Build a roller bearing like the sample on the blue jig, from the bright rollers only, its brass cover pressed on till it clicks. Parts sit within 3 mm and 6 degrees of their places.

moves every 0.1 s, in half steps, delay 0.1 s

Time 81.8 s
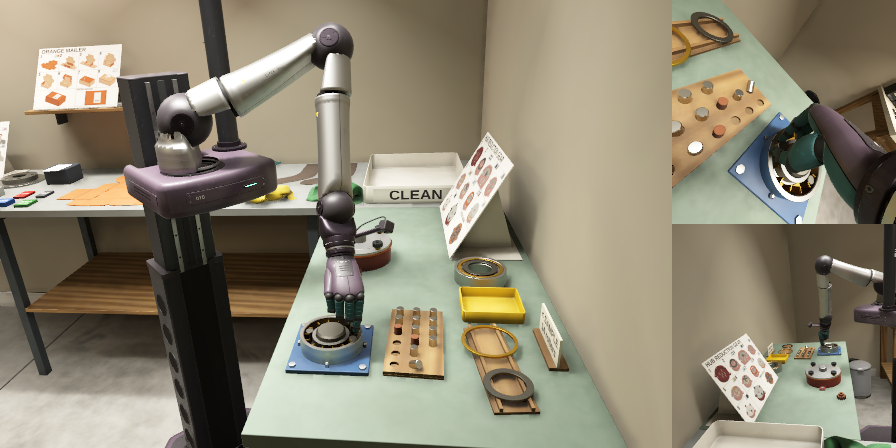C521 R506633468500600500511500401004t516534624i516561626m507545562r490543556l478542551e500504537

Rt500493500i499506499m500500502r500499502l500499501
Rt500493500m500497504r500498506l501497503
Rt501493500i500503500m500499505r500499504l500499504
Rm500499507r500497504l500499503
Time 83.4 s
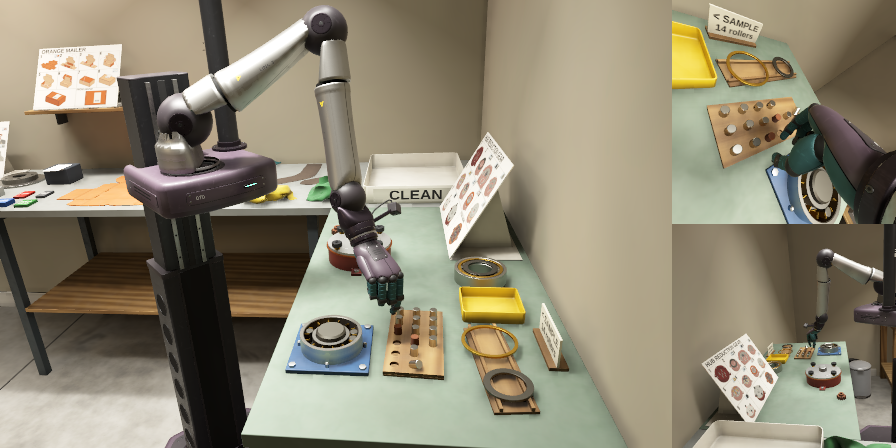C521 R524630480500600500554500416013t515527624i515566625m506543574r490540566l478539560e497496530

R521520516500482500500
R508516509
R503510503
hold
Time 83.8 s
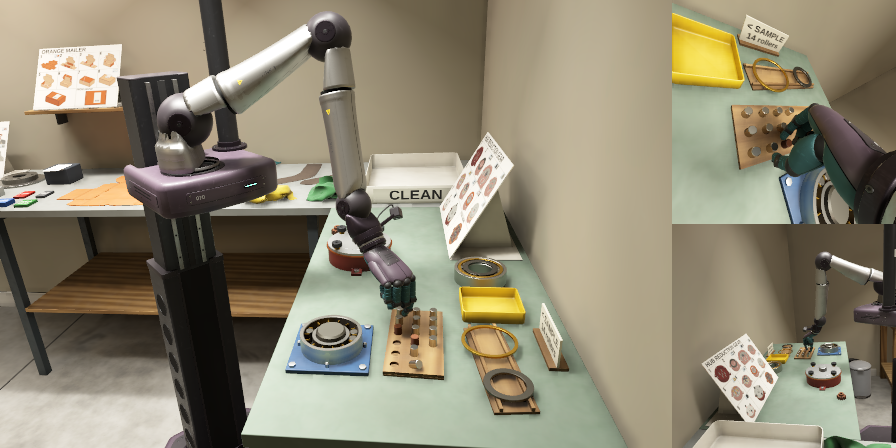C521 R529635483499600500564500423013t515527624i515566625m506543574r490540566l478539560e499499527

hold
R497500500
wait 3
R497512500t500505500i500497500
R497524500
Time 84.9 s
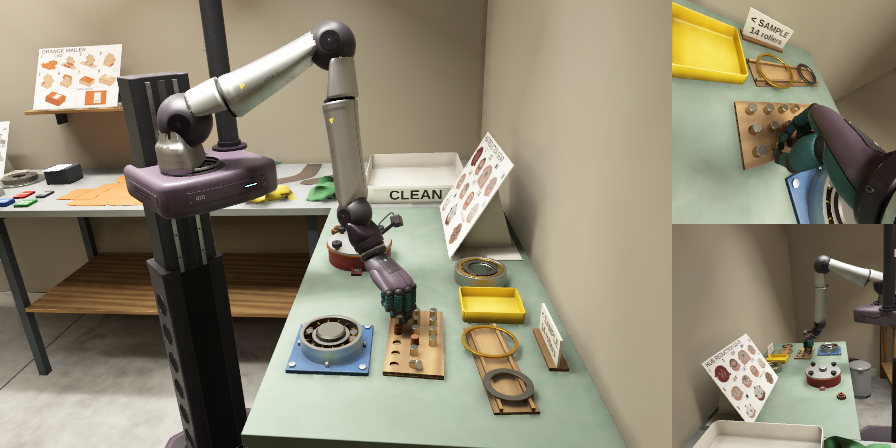C521 R530639483500600500564500423005t515532624i516562625m506543574r490540566l478539560e501503526

R494476500t500502499i500498499
R487452496500502500500t500506498i501494498m500500498r500500498l501500498
R458436485500514500500t501510496i502490496m500500497r500500497
R420436472500528500500t501511497m500500497r500500497l501501497
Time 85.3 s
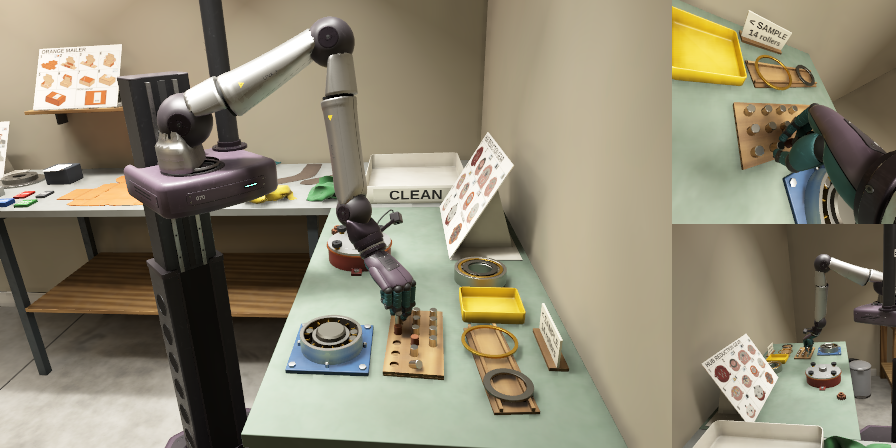C521 R529636483500600500564500423004t515534624i515561625m506543574r490540566l478539559e499500526

R390450462500538500500i502490497m500500497r500500497
R376464456500542500500i501490497m500500497r500500497l501500498
R370478453500546500500m500500497r500500497l500500498e487480479
R370486453500546500500m500500497r500500497l500500498e492488469
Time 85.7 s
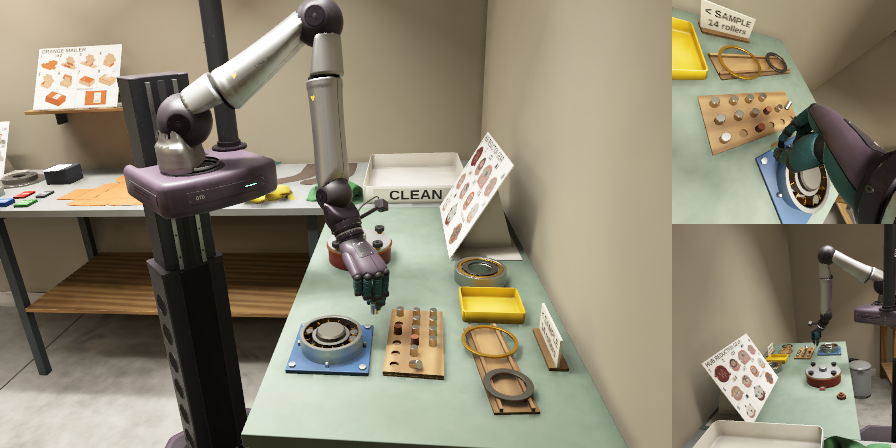C521 R513627477500600500548500412002t515535624i516561625m506543570r490540562l479540556e494491525

R372494455500546500500e498498460
R379500456500542500500m500500497r500501497l500501498e501506449
R399508465500534500500e505514451
R425514475500526500500m500500497r500501498l500501498e507520459
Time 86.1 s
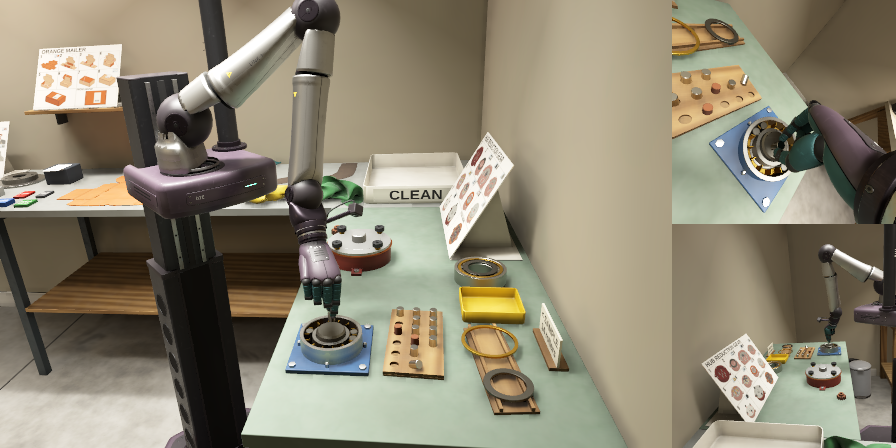C521 R492625469500600500523500403002t515534624i516560625m506544566r490540559l479540554e493489517

R455514485e507520473
R476512493499508501500m500501498r500501499l500501499e507516485
Re504510496
hold
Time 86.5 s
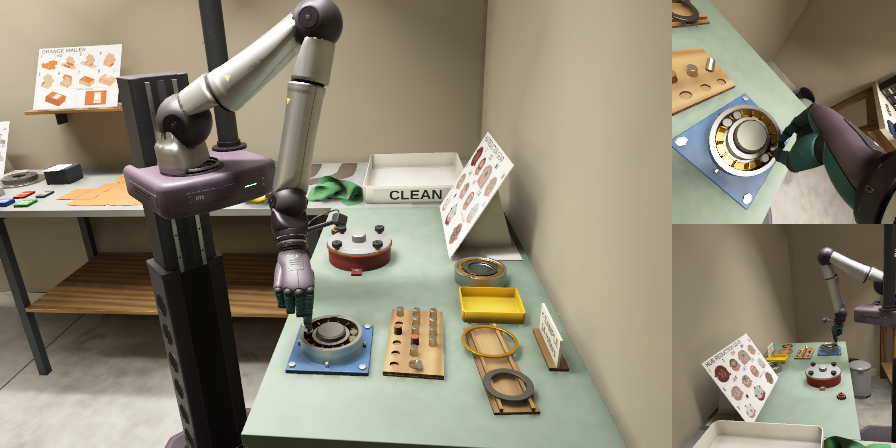C521 R482628466500600500511500401003t515534624i516560625m506544563r490541557l478541552e494492511

R497500500r499501499l500500499
hold
R497500500
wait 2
R497502500
R497506500
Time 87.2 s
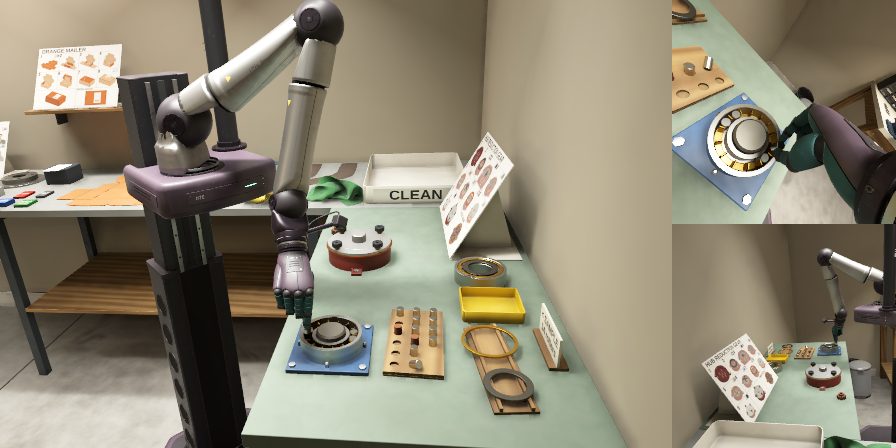C521 R482628465500600500511500401003t515534624i516560625m506545563r490543556l478542551e495493511

R497518500
R497526500
R497528503
R497520503
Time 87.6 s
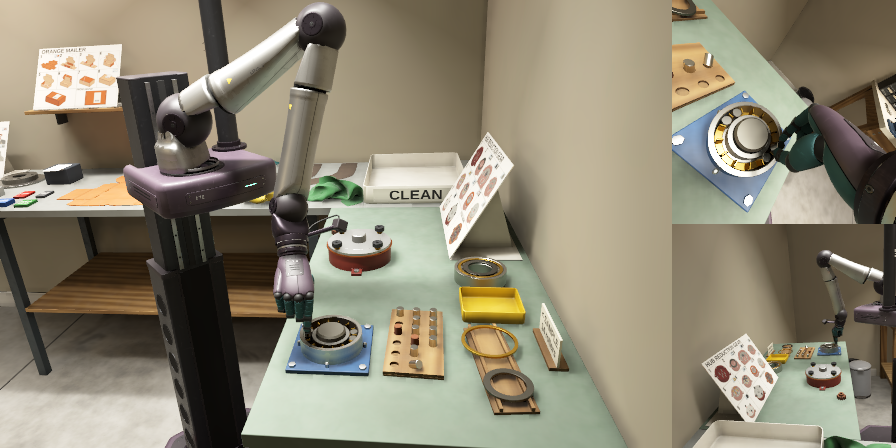C521 R482631465500600500511500401003t515534624i516560625m506545563r490543556l478542551e496496510

R497510500
R497504500
hold
hold
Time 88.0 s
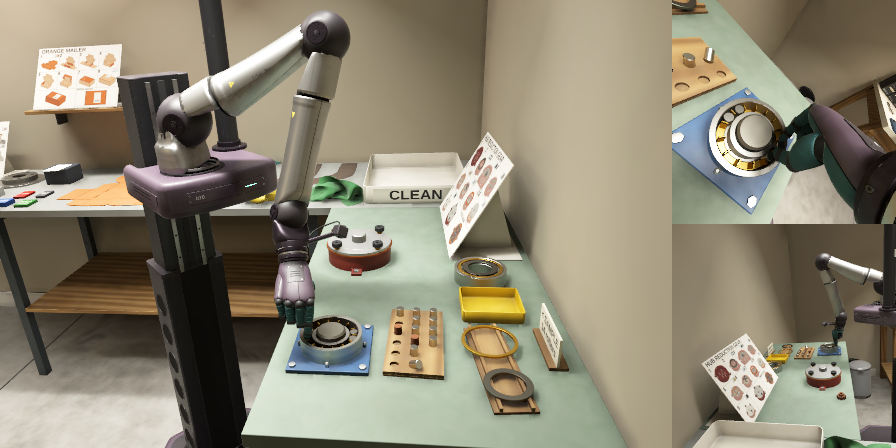C521 R482634465500600499510499401003t516535624i516560625m506545563r490543556l478542551e498499509

hold
Rt500505499i501495499
Rt500499500i500499500
Rt500498500i500502500
Rt500496500i500504500
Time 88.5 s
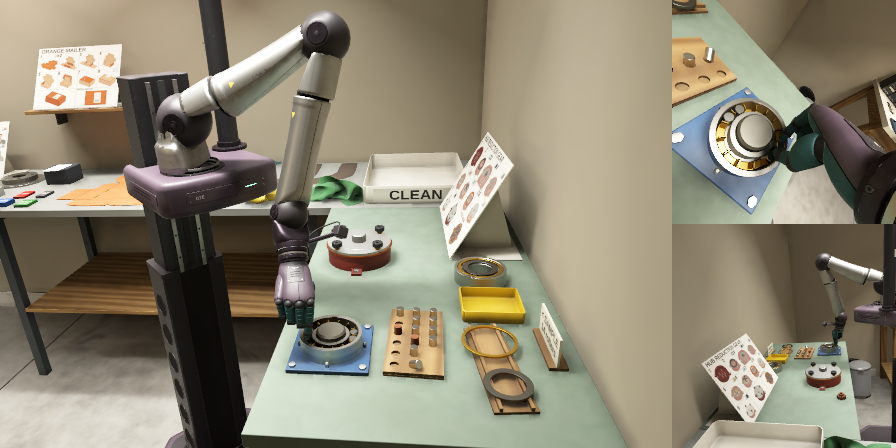C521 R482634465500600500510500401004t516534624i516562625m506545563r490543556l478542551e498499509

Rt500496500i500504500
Rt499496500
Rt499496500i499503500
hold
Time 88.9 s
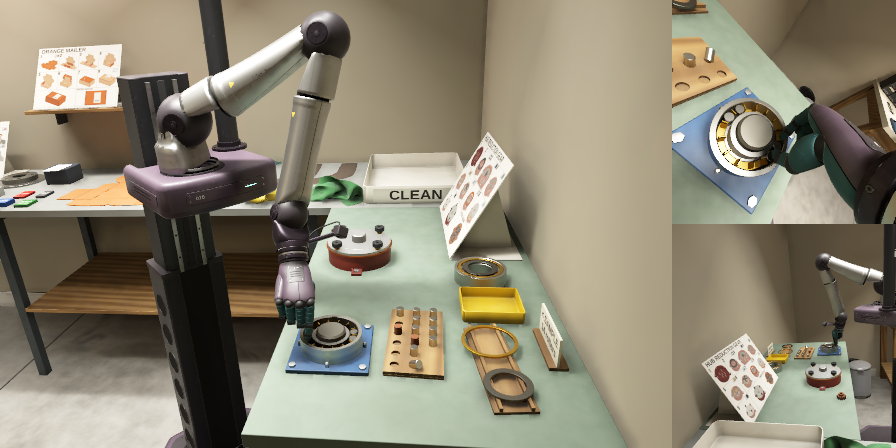C521 R482634465500600500511500401009t517531624i516565625m506545563r490543556l478542551e498499509

Ri499503500
Rt498497500
R500488500
R507466499501496499500
R534448492501488499500i500502500
R572444485500476500500i500499500m500499504r500500503l501499503
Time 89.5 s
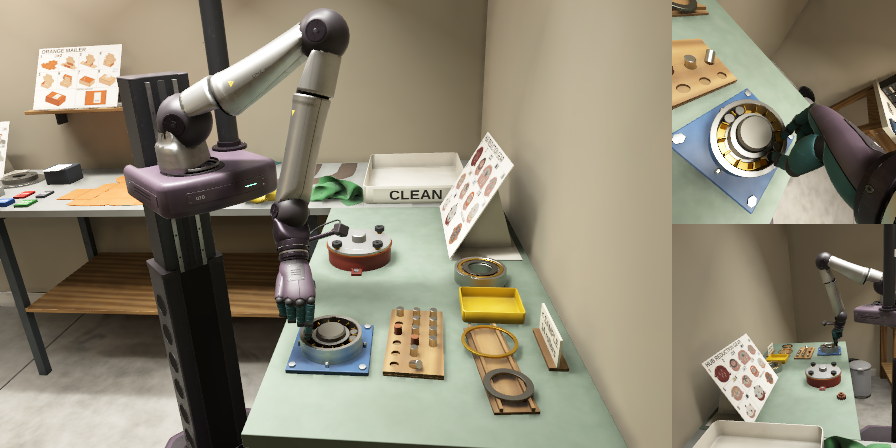C521 R482632465500600500511500401013t515528624i515567625m506545563r490543556l478542551e497497509

R606460480500464500500m500498507r500499504
R626480477500458500500m500499508r500498507l501498506
R632500475500456500500m500500506l500499504
R632514472499456499500m500501504r500500503l500500503
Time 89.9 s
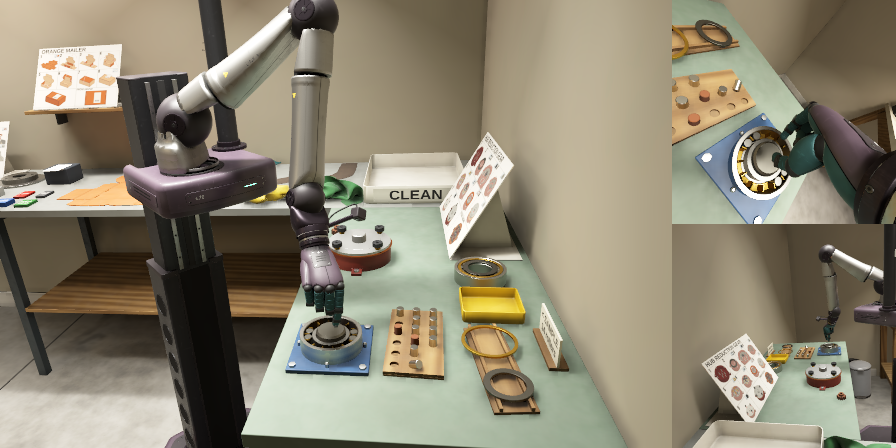C521 R498625463500600500529500404013t515527624i515567625m506543569r490541560l478540554e493489513

R629526474499458499500m500500502r500500502l500500502
R623536477499460499500m500501502r500500502
R608540481500464500500
R581538485501472499500r500500502l501500501
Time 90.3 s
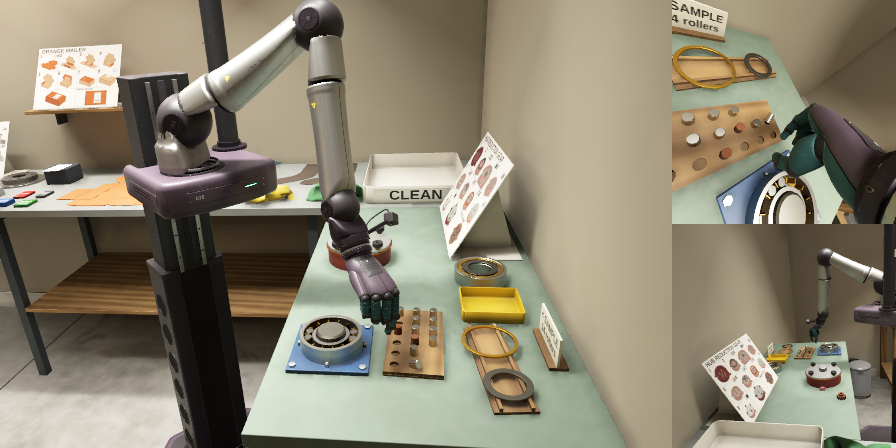C521 R522628458499600500552500415013t515527624i515567625m507543573r490541564l478540558e495494509

R551530489501482499500
R526522495
R510512499499496499500
hold
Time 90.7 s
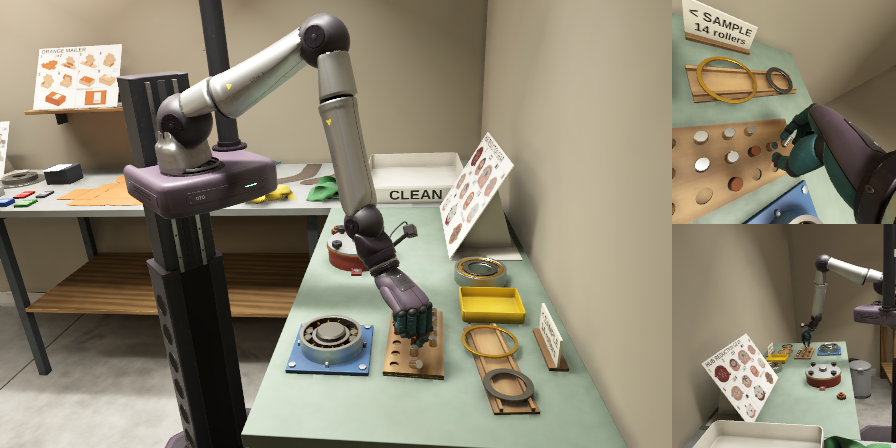C521 R533634456499600500563500423013t515527624i515567625m507544574r490541566l479540559e497501503

hold
R497500500
hold
hold
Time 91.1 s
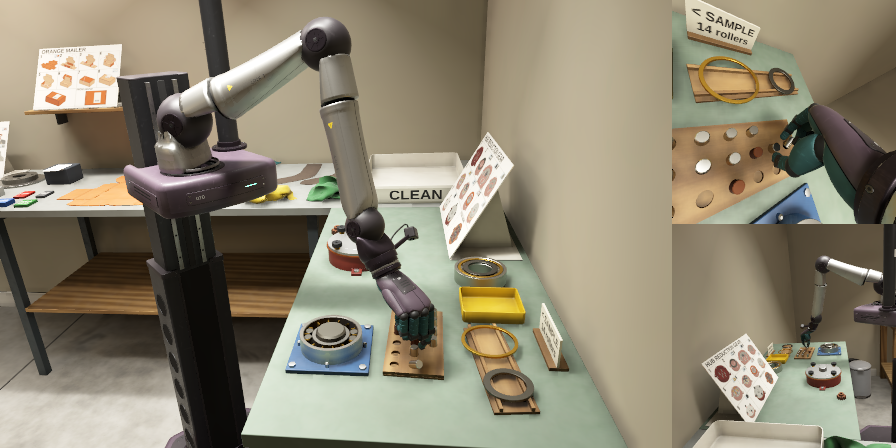C521 R534635456500600500564500423013t515527624i515567625m507544574r490541566l479540559e498502503

hold
R497512500t500504500i500496500
R499524499
R499524499i500496500
Rt500503500i500496500
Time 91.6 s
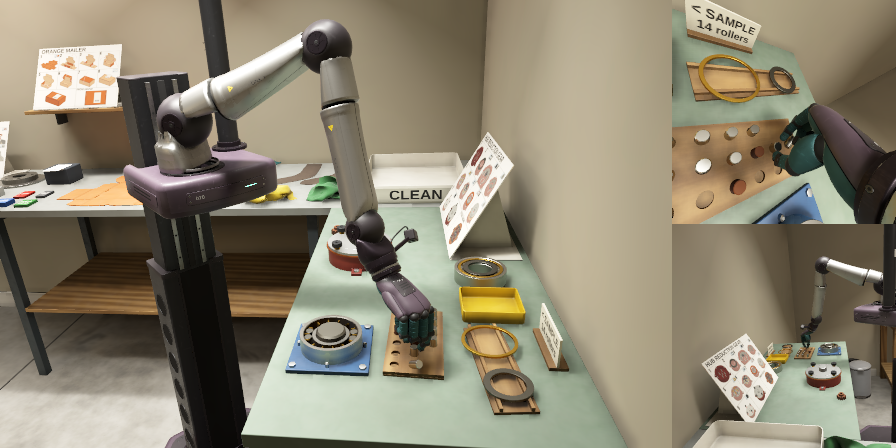C521 R534637456500600500564500423009t515530624i515564625m507544574r490541566l479540559e498503503

Ri500496500
R494494500t500503500i501496500
R491478503t500499500i500499500
R484456507501502499500t501504499i501495499m500500499r500500499
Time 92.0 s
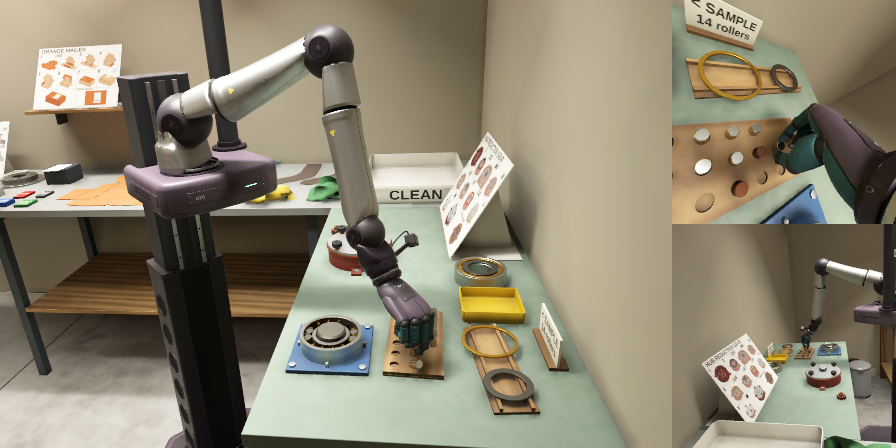C521 R534639456500600500564500423005t515532624i516560626m507544574r490541566l479540559e499505502

R460438522501504499500t501509497i501491497m500500497r500500497l500500498
R435430536500508500500t501511497i502490496
R409442550500512500500m500500497r500500497l501500497
R399456557500514500500t501511497i502490497m500500497r500500497e478448546
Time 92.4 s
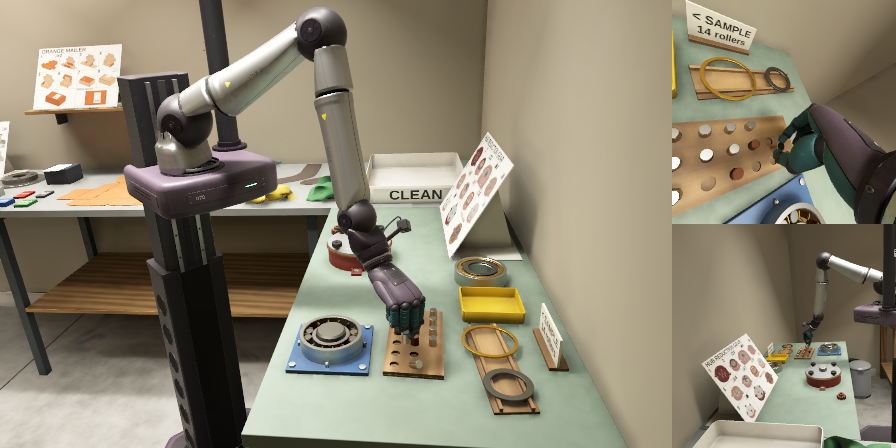C521 R528630459500600500562500422004t515533624i516559625m507544572r490541564l478540558e495496505

R392478558500514500500i501490497m500500497l501501498
R398494556500512500500m500500497r500500497l500500498
R418506544500510500500
R443514531m500500497r500501497l500500498
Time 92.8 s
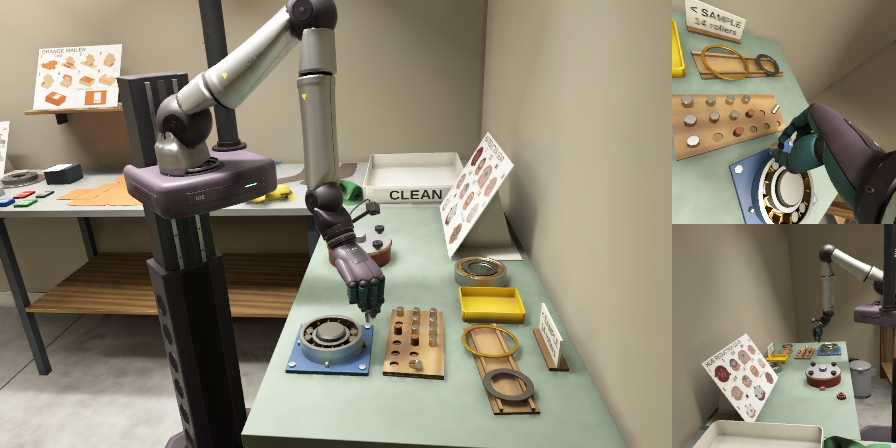C521 R511625469501600500555499417003t515533624i516559625m507544568r490541561l479540555e492488511

R467516518501504501500
R483514508m500500497r500501497l500501498
R491508503
hold
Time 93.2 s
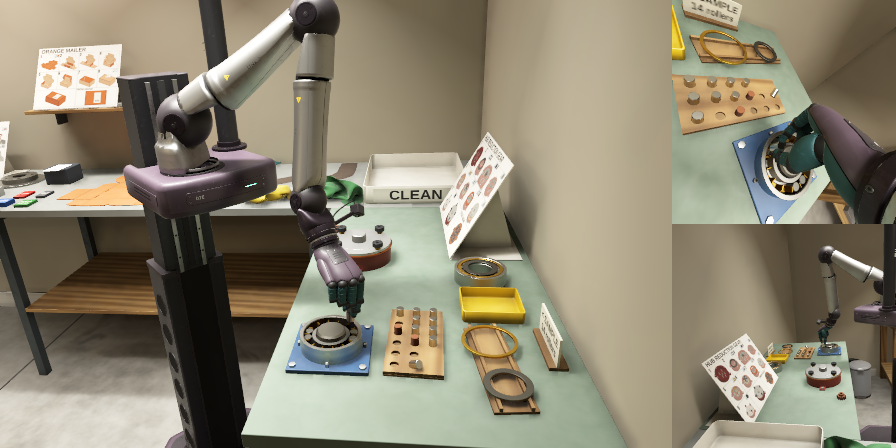C521 R503627473500600500553500415004t515533624i516559625m507544565r490541558l478540553e493490511

Rm500501498r500501499l500501499
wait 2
R499502499
R497506497
R497516497
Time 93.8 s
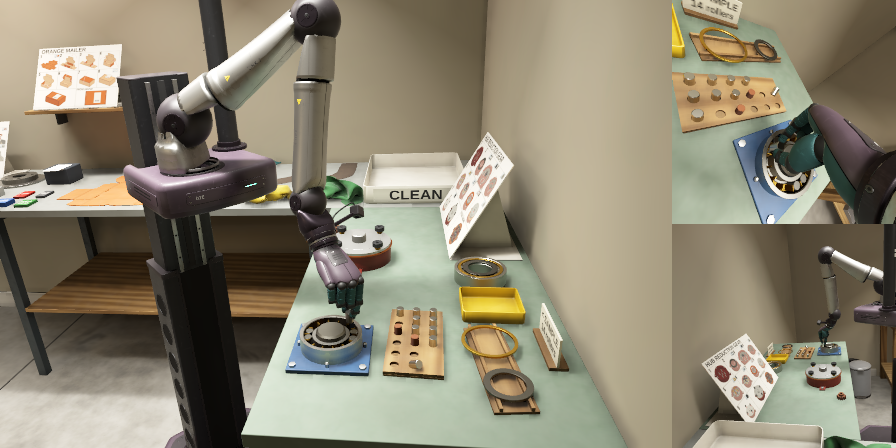C521 R503628473500600500553500415004t515533624i516559625m507545562r490542556l478542551e494491511

R497526497
R499526499
R500522500
hold
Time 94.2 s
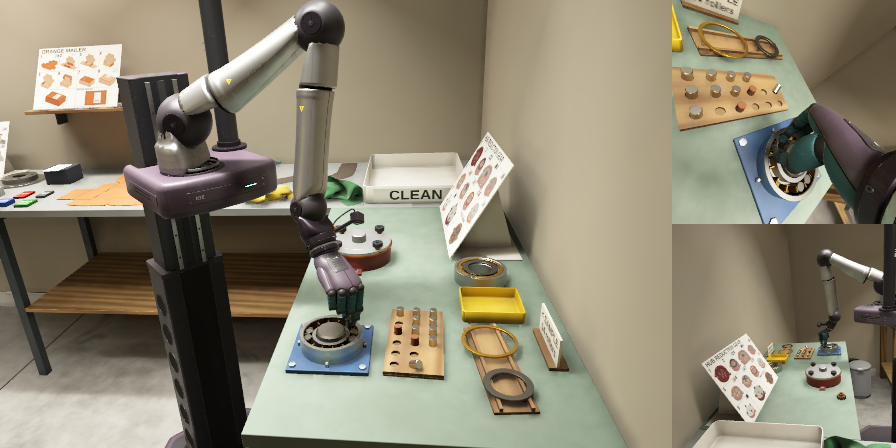C521 R503632472500600500553500415004t515533624i516559625m507545562r490542556l478542551e496495509

hold
hold
hold
Rt500505499i501495499
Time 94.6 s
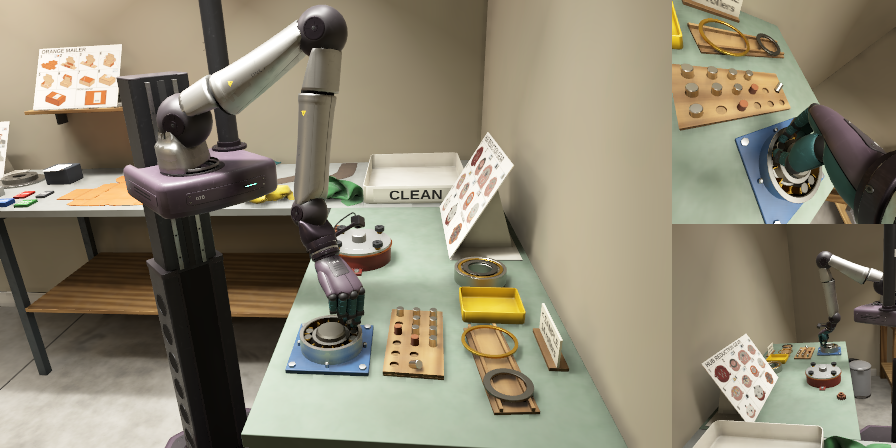C521 R503634472500600500553500415004t515533624i516559625m507545562r490542556l478542551e496496509

Rt501500500i500499500
Rt500498500i500502500
Rt500496500i499504500
Rt500496500i500504500
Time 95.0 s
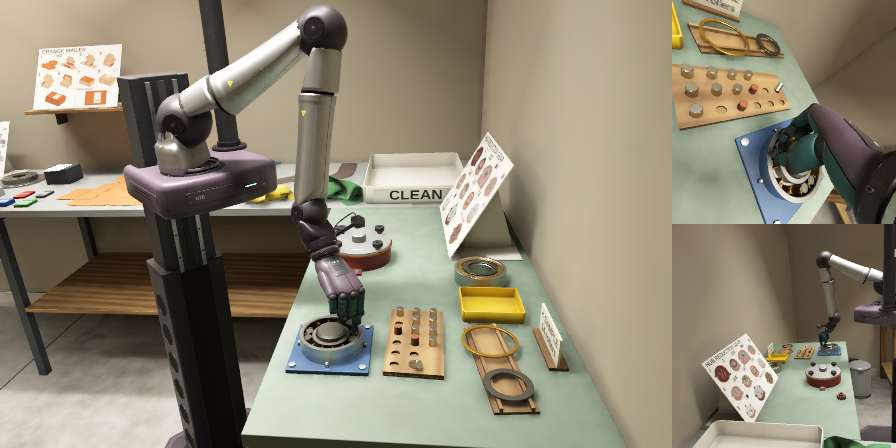C521 R504634472500600500553500415007t516531624i516561625m507545562r490542556l478542551e496496509

Rt500497500i500504500m500500502r500499502l500499501
Ri500503500m500500504r500499504l500498504
Rm500499504l500499503
hold
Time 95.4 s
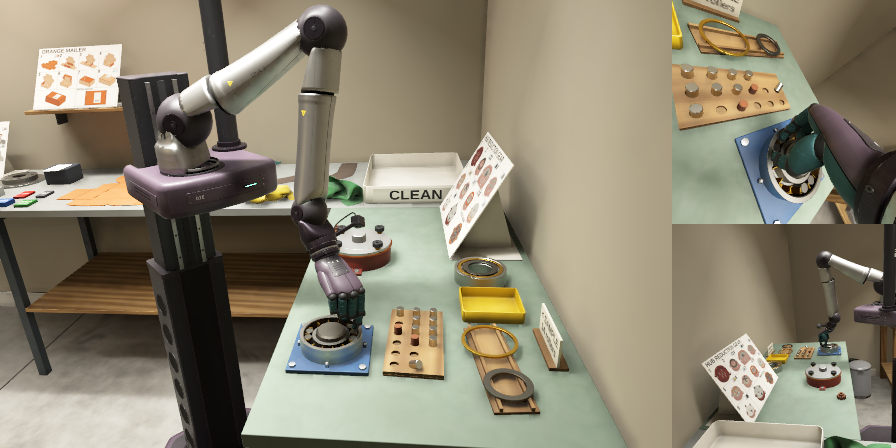C521 R503634472500600500553500415012t515528624i515565625m507545565r490541559l478540553e496496509

Rm500500502r500500502l501500502
R501488501i500502500m500500502
R507470501500498500500r500500502
R530456502499492499500i499501500m499500502r500499501
R564452502500484500500m499499503r500500502l500500501
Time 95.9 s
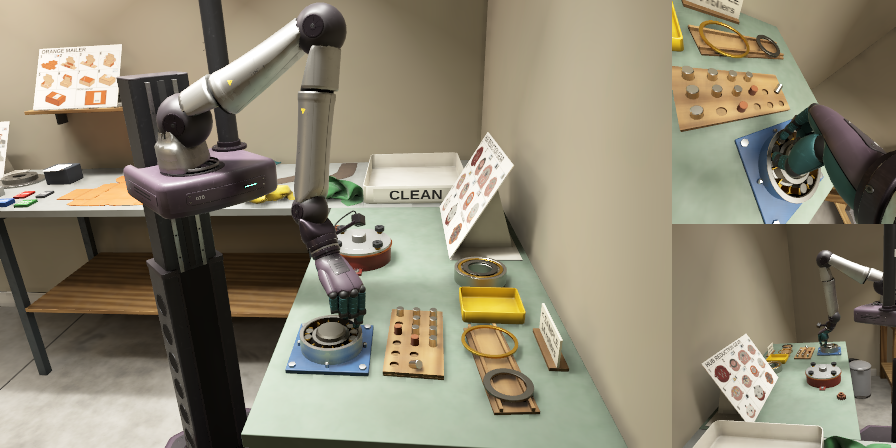C521 R504632472500600500553500415013t515528624i515567625m507544568r490541562l478540556e495494510

R595466502500478500500m500499504r500500502l500500502
R615486503500474500500i500499500r500500502
R615510503500472500500t499499500m500500502r500500502l500500502
R607530504500474500500m500500502
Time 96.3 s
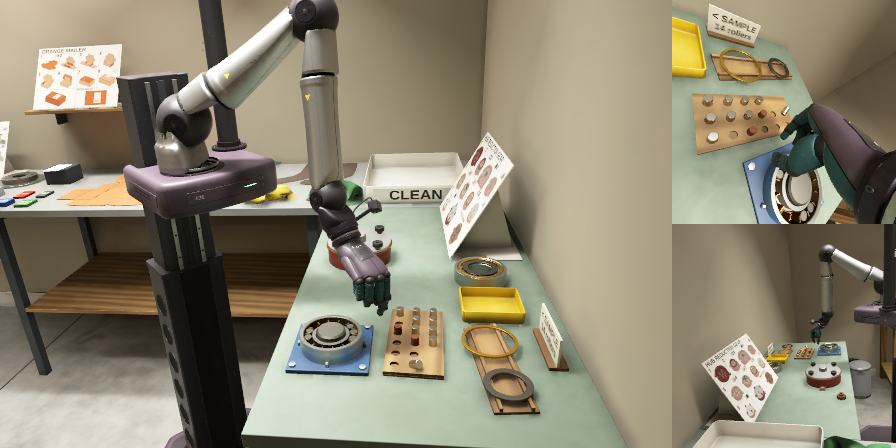C521 R518626473500600500562500422012t515528624i515567625m507543572r490541564l478540558e493489514

R586542502500480500500r500499501
R558542502499486499500r500499501l501499501
R530534502
R511522500500496497500
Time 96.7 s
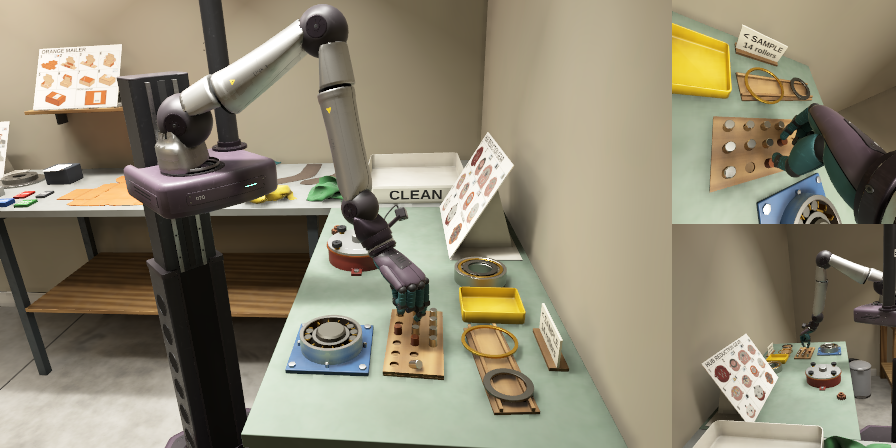C521 R535632473499600500572501431013t515527624i515567625m507543574r490540566l478540559e497497513

R503512500
hold
R497502500
hold
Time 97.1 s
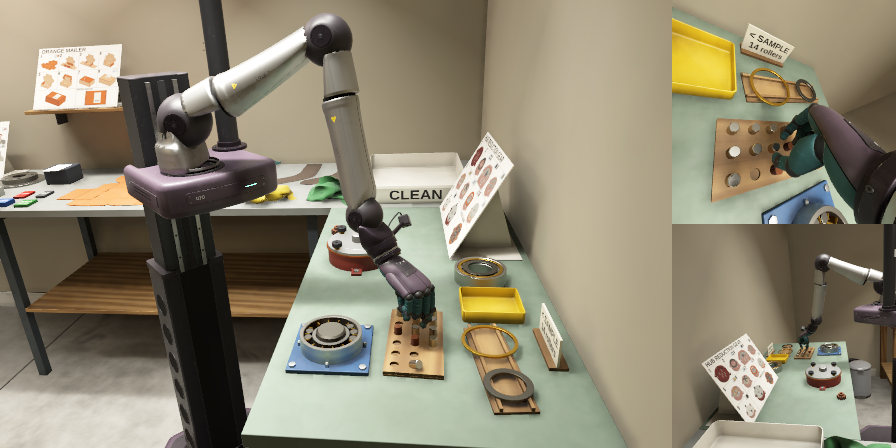C521 R537635473500600500573500432013t515527624i515567625m507543574r490540566l479539560e499500512

hold
hold
R497512500t500504500i500495500
R497524500
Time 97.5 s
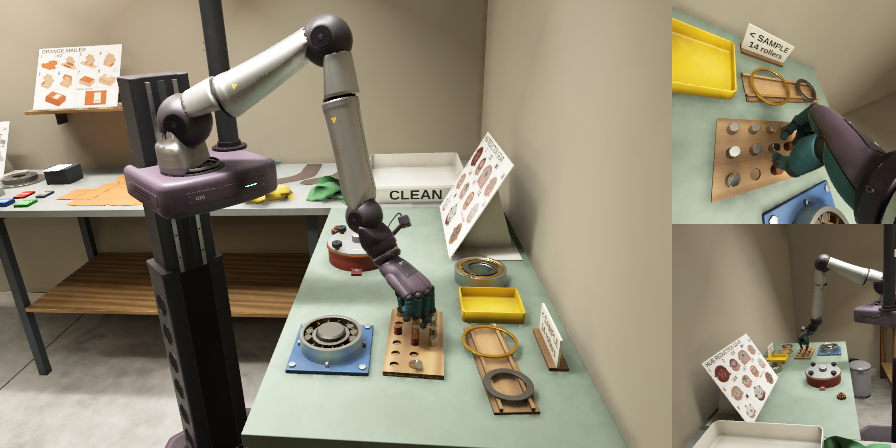C521 R537636473500600500573500432012t515528624i515566626m507543574r490540566l479539560e499501512

R497524500i501494500
Rt500503500i501494500
Rt500503500i501494500
R497496500t500503500i500499499
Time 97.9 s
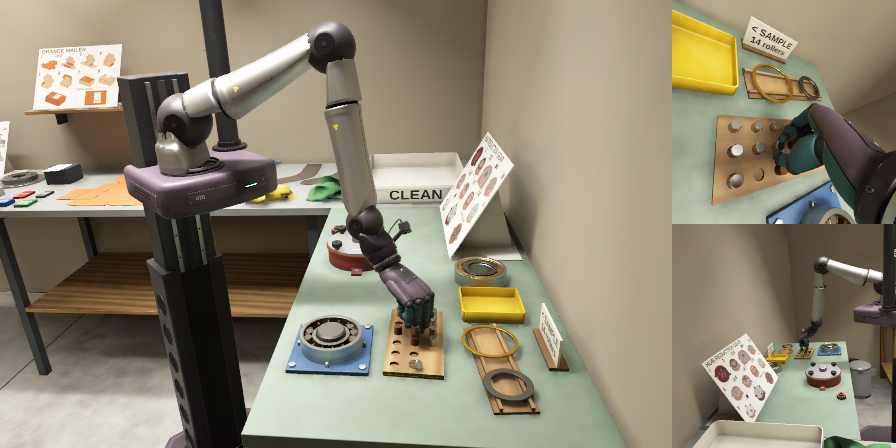C521 R537639473500600500573500432005t515531624i516560626m507543574r490540566l479539560e500503511

R493478501i500495498
R484458498500502500500t501506498i501491497m500500498r500501498l500500498
R460438491500506500500t501511496i502487496m500500497r500500497
R432430485500510500500i502489496m500500497l501500497
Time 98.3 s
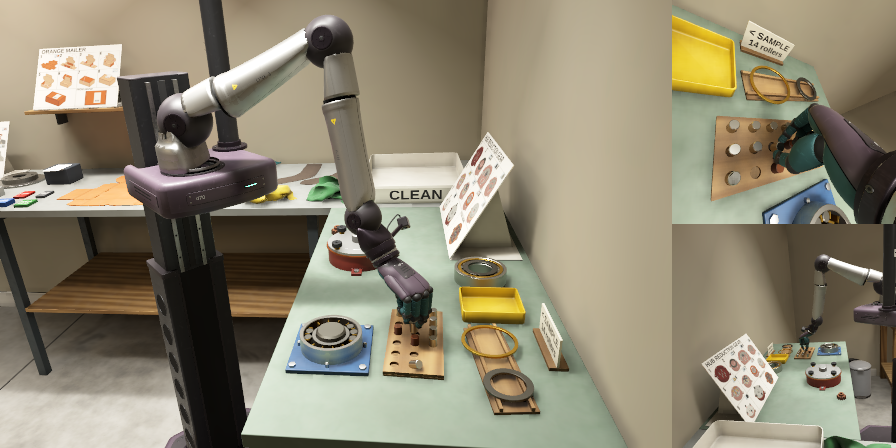C521 R536635473500600500573500431004t515531624i516558625m507543573r490540565l479539558e499501511

R405438478500512500500t501512497m500500497r500500497
R389452475500514500500t501511497i502489497m500500497r500500497l501501497
R381468473500516500500m500500497r500500497
R377480472500518500500
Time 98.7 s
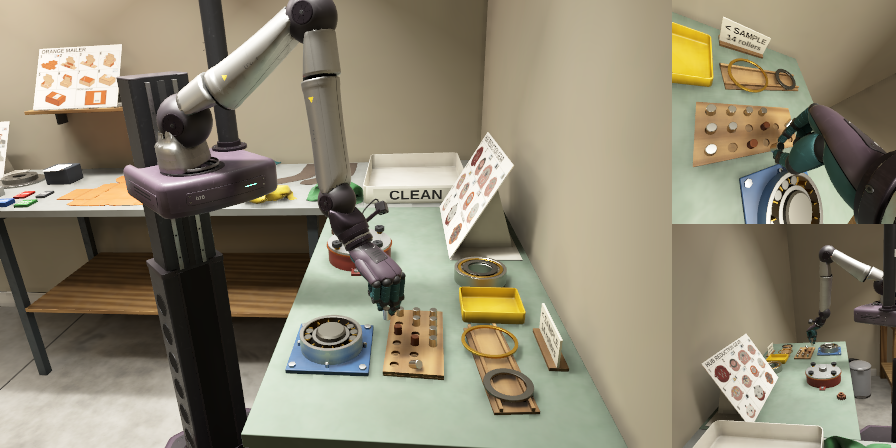C521 R520625469500600500567500426004t515532624i516558626m507543569r491540561l479540555e492489508

R376490473500518500500m500500497r500500497l500500498e478488455
R376498473500518500500e482498450
R380508475500516500500m500500497r499501497l500500498
R390514476501514501500
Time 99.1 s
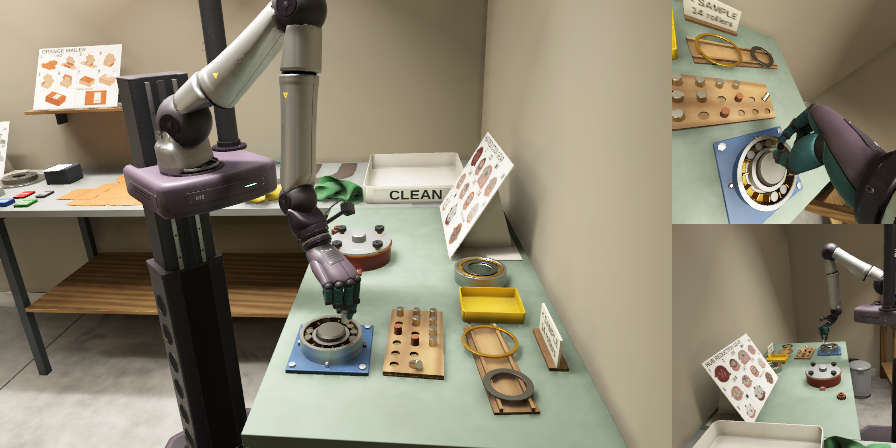C521 R499623464501600500559499419004t515532624i516558626m507544566r491540558l479540553e487486500

R414518481501512501500
R439518487t502511497m500501498r500501499l500501499
R466516494500504500500
R483512497
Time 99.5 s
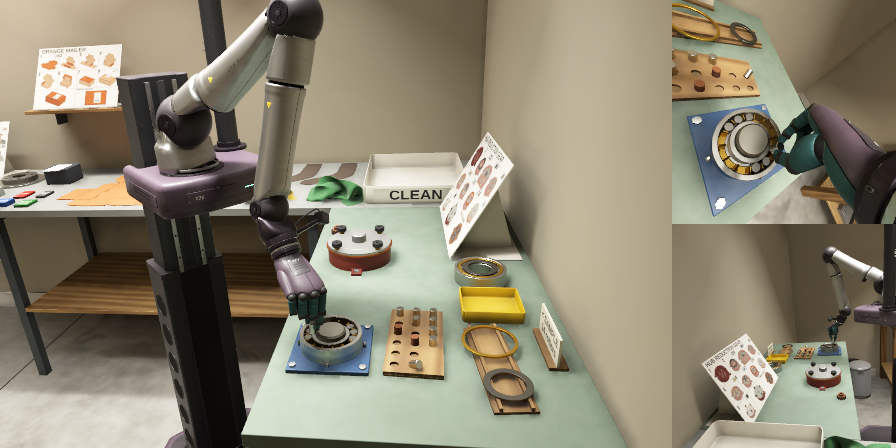C521 R485627461500600500554500416004t515532624i516558626m507544563r490541557l479541551e486489490

R493506499r500502499l500501499
R494504500
hold
hold
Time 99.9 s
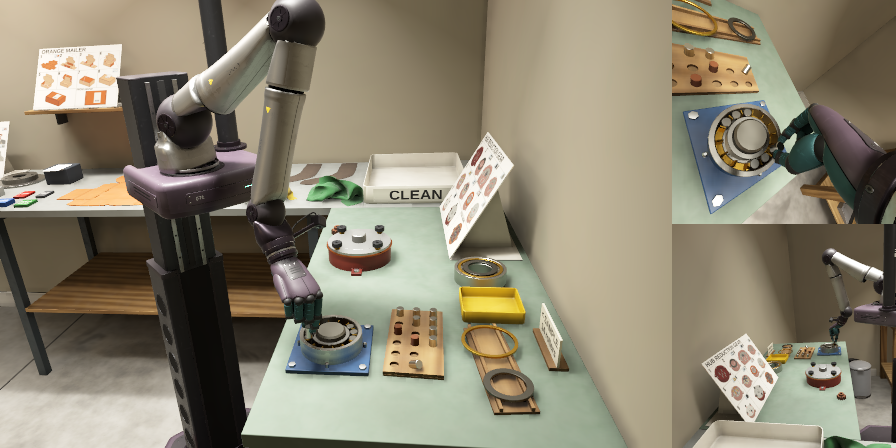C521 R483628460500600500553500415004t515532624i516558626m507545563r490543556l478542550e486492488

hold
R499500496
R499506493
R497516494
R497526497
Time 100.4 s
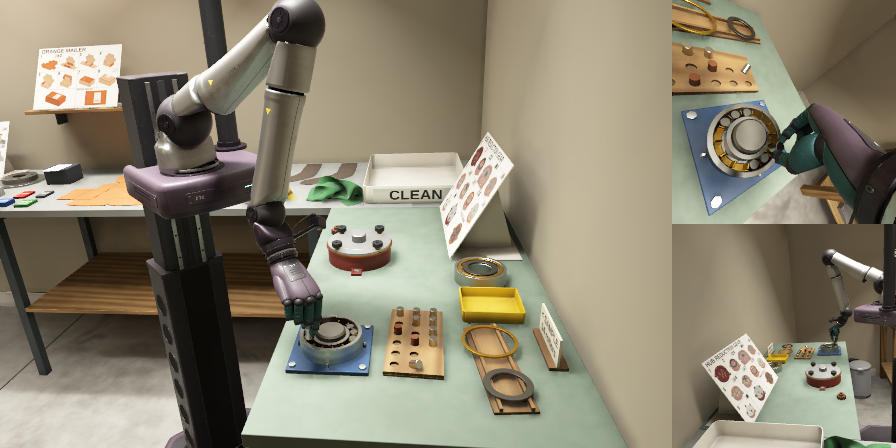C521 R483629460500600500553500415004t515532624i516558626m507545563r490543556l478542550e487492487

R499526501
R499520501
R497512503
hold
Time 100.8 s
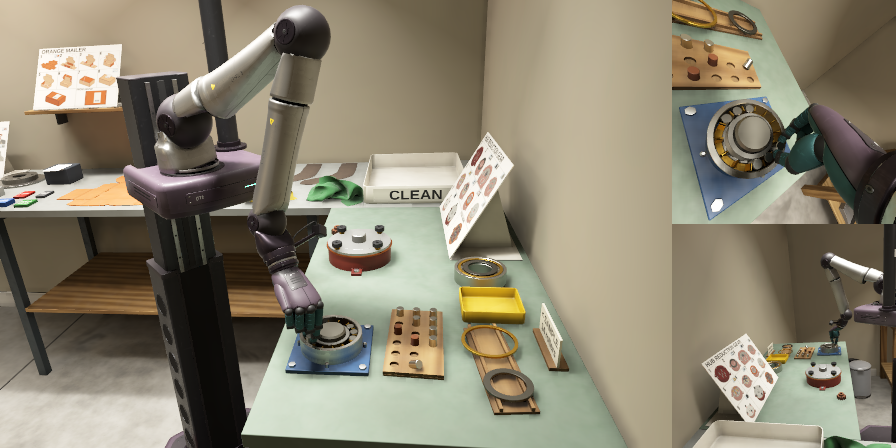C521 R484633460500600500553500415004t515532624i516558626m507545563r490543556l478542550e489497486

hold
hold
Rt500508498i501491497
Rt500503499i500497499
Rt500499500i500501500
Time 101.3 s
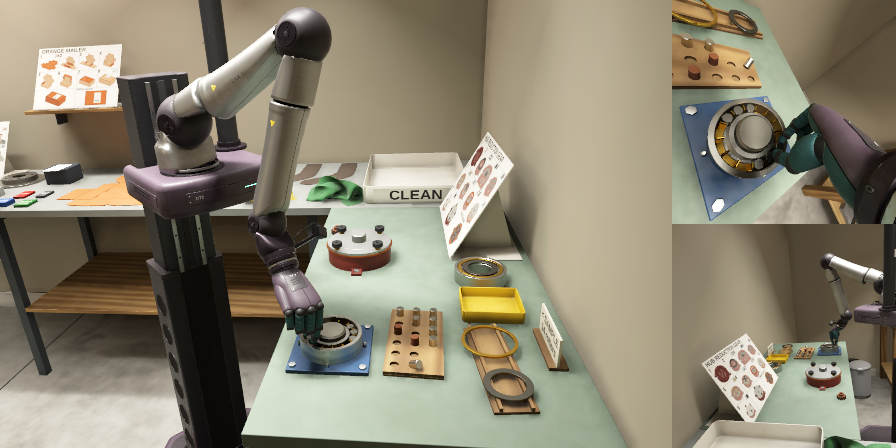C521 R484634460500600500553500415004t516532624i516558626m507545563r490543556l478542550e489498486

Rt500497500i500503500
Rt500495500i500504500
Rt499492500i499509499m500499505r500498504l500498503
Rt498491500i499509499m500499504l500499503
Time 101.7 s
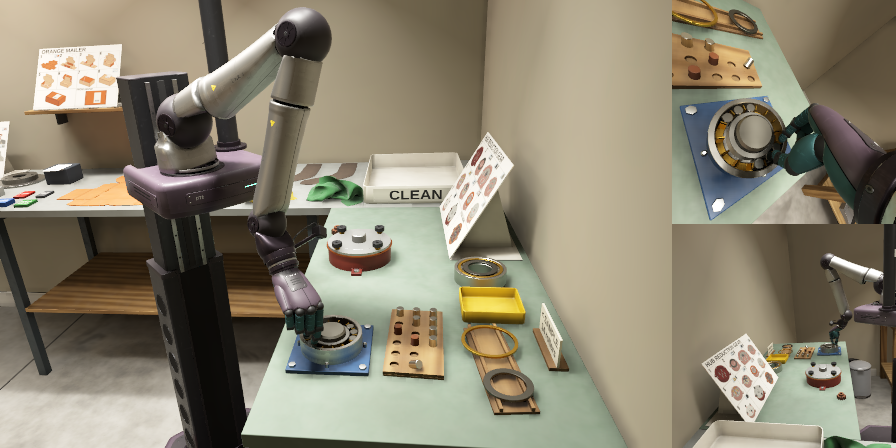C521 R484634460500600500553500415008t517530624i516561626m507544563r490543556l478542550e489498486

R496498499t497492500i498509499m499499507r500498507l501498506
R496496499t497493501m499500506l501499503
R500478503t498501500i500501500m500500507r500500506l501499505
R510460510500496500500t499507500i501495500m500501503r500500502l500500502
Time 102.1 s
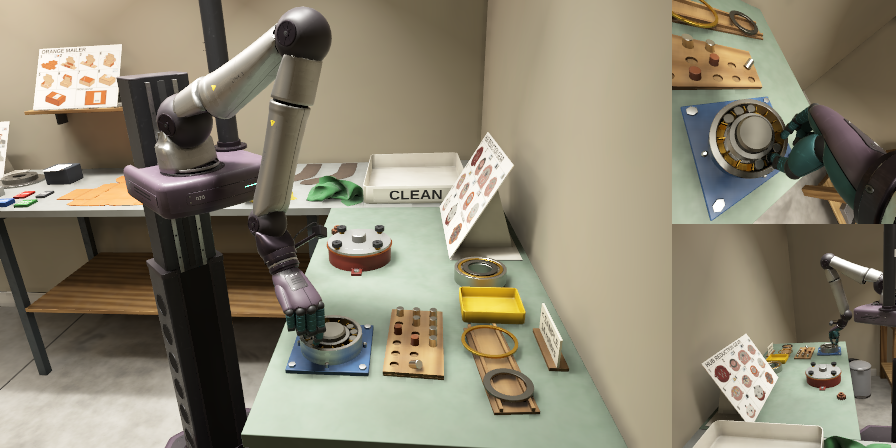C521 R484633460500600500553500415017t516524624i515569624m506543572r490540564l479539557e489497486

R538448527500490500500t499512498i501489499m500500498r500501498l500501499
R567450546500482500500t501511498i501490498r500500497l501500497
R590466560500476500500t500496501i499505501m500500502r500500502l500499502
R601482569500472500500i499507502m500500502r500499503l500499503
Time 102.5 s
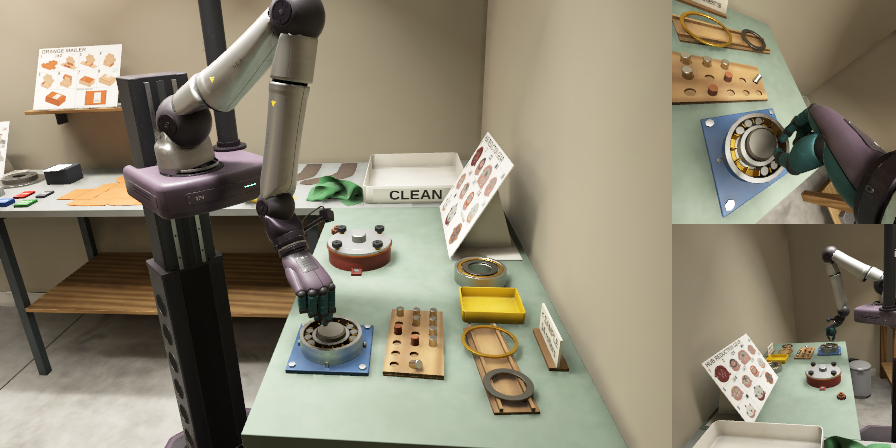C521 R491625465500600500559500419001t516535622i516559623m506543570r490541563l479539556e487489493

R603500570500472500500t499493502m500500502l500500502e523498578
R603510570500472500500m500500501l500500501
R600520570500472500500
R600526570499472499500l500500501
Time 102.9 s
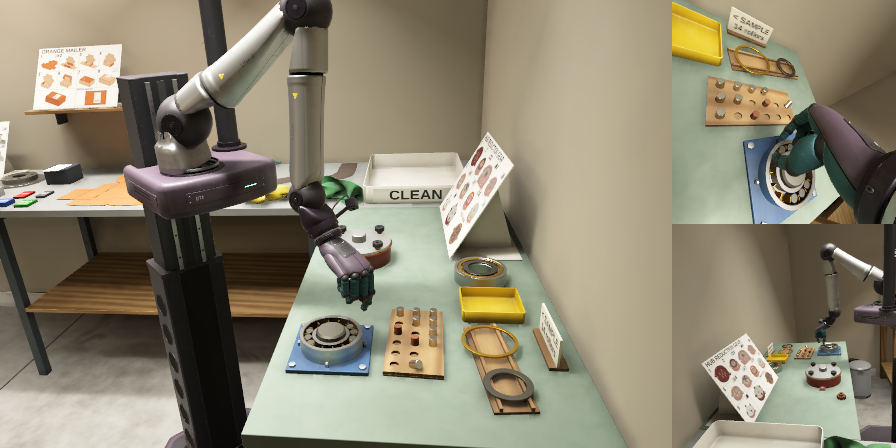C521 R510625477499600500572500430013t515527625i515567625m506543574r490540566l479539559e490487506

R595532566499474499500
R587538560501476499500
R566534547501482499500
R545530532501486499500
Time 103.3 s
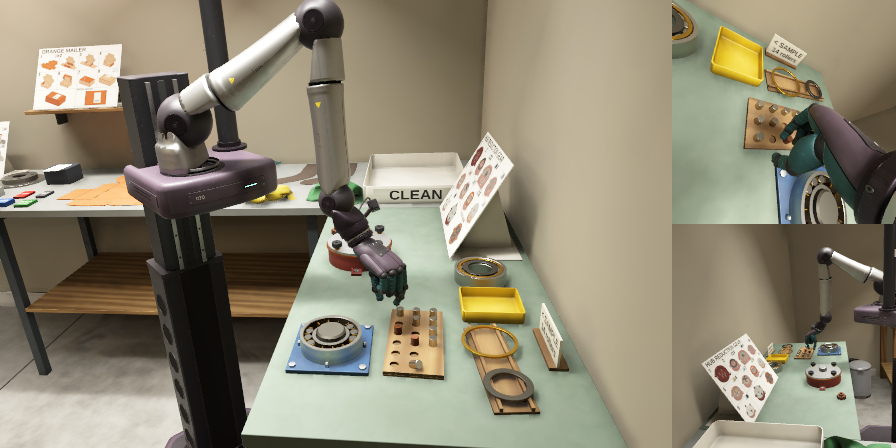C521 R526631489500600500582500442013t515527625i515567625m506543574r490540566l478539560e495492515

R524520519
R510514510
hold
R499502501
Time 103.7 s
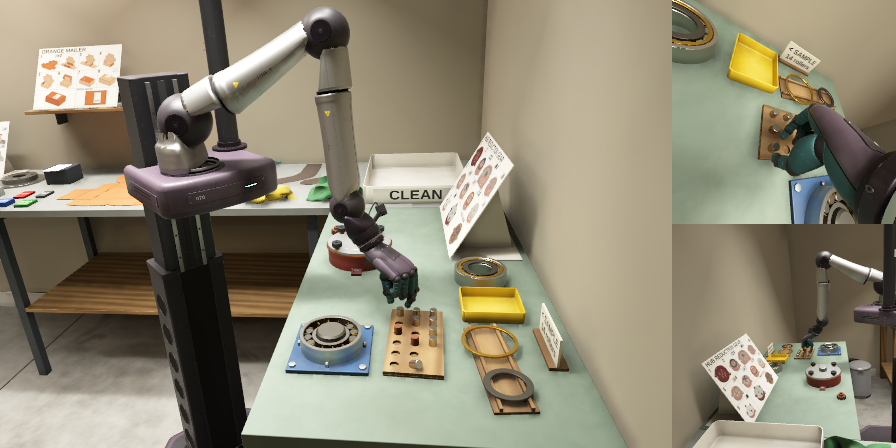C521 R531635492500600500584500446013t515527625i515567625m506543574r490540566l478539560e498497517

hold
hold
R499514499t500506500i500495500
R500526497
R499526499t500506500i500495500
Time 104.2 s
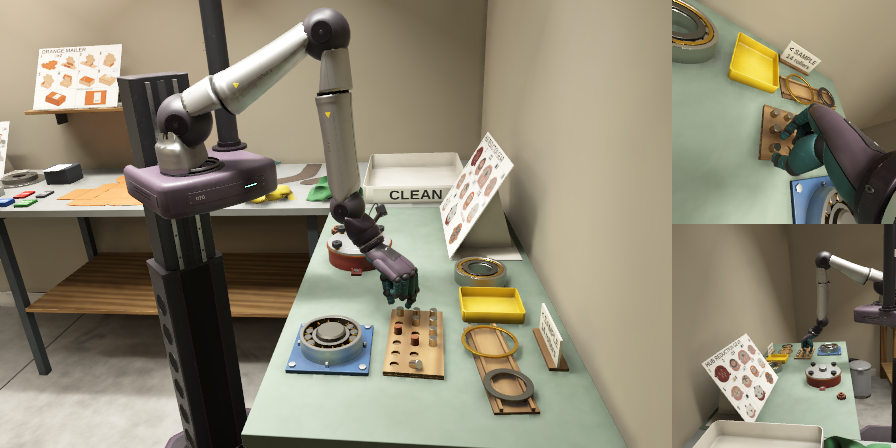C521 R531636492500600500584500446011t515528625i515566626m506543574r490540566l478539560e498498517

Rt500506500i500495500
Rt500503500i501495500
R497494500t500503499i500497499
R493478499t501507497i501493497m500500499r500500499l500500499
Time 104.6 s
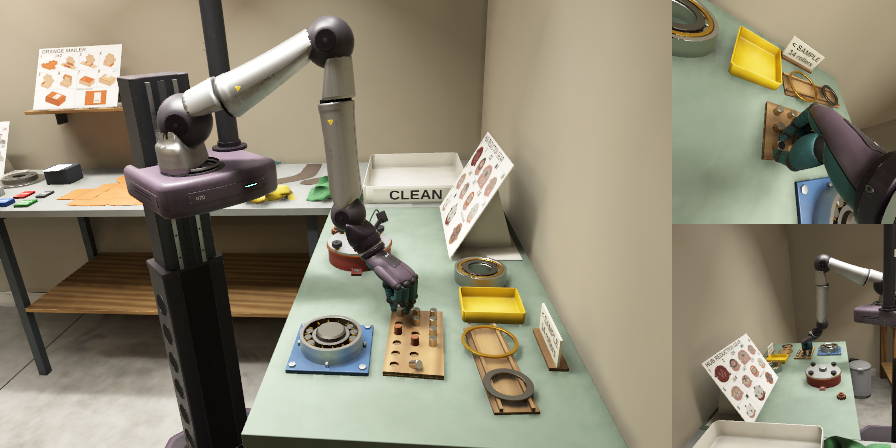C521 R531639492500600500584500446004t515533625i515561626m506543574r490540566l478539560e499501516

R485458493t501512496i501490496m500500497r500500497l501500497
R459438481t501513496i502489496
R432430468m500500497r500500497l501501497
R406440455m500500497r500500497l501501497
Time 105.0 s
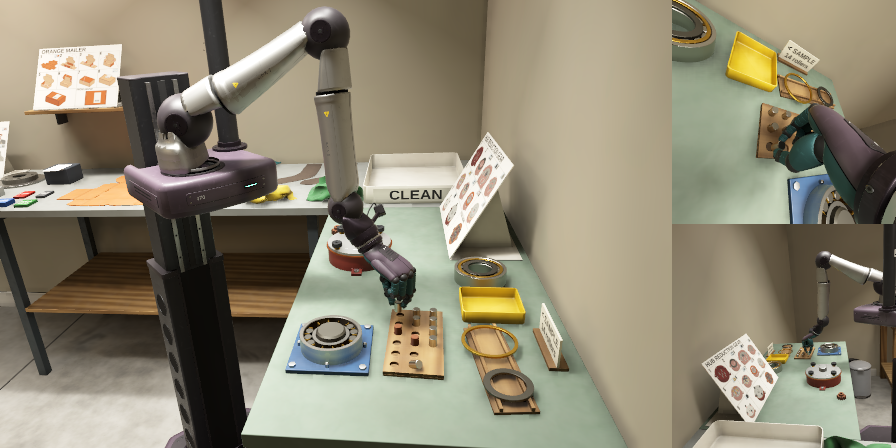C521 R528632490500600500584500446003t515534624i516560625m506543571r491540563l479539557e495492513

R393458451m500500497
R389478449m500500497r500500497l500500498e470480432
R394492452
R414504461m500500497r499501497l500500498
